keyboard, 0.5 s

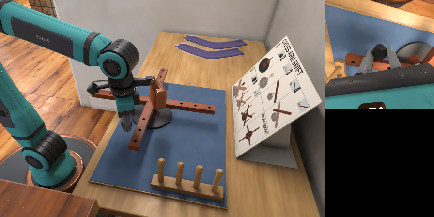R -105 510 535, 0 100 0, -25 0 97, 34. Camera 609, 1 64 77, 100 -2 0

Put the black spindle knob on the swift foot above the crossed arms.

> d35 r39 w61 q19 x10
